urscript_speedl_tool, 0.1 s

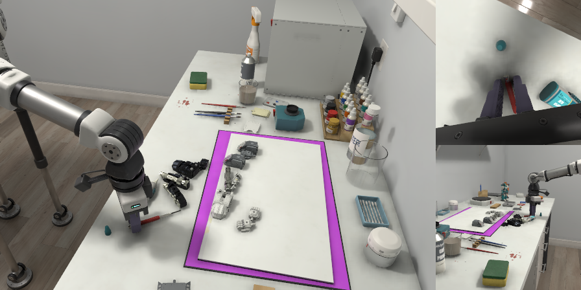R -165 599 507, 0 100 -1, -43 1 90, 18. Camera 611, 2 60 80, 100 -3 0

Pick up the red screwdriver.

speedl(in_tool([0.000, 0.000, 0.000, 0.00, 0.00, 0.00]), a=5)
rq_move(255)
